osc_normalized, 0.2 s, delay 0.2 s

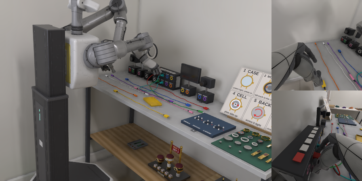R 742 50 79, 51 -2 -86, -3 -100 0, 8, tips 17 35 121, 18 69 123, 7 49 68, -12 47 60. L 346 78 145, 58 0 -81, 0 -100 0, 17, tips 16 -27 122, 18 -74 123, 7 -47 80, -11 -44 71. Base. Camera -716 -1479 655, 60 73 -32, 78 -62 6

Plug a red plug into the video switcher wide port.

[-0.065, -0.005, 0.002, 0.002, -0.032, 0.016, 0.80, 0.000, 0.000, 0.000, 0.000, 0.000, 0.000, 0.000, 0.000, 0.000, 0.000, 0.000, 0.000, -0.002, 0.001, 0.001, 0.000, 0.000, 0.000, 0.68, 0.000, 0.000, 0.000, 0.000, 0.000, 0.000, 0.000, 0.000, 0.000, 0.000, 0.000, 0.000, 0.000, 0.000, 0.000]
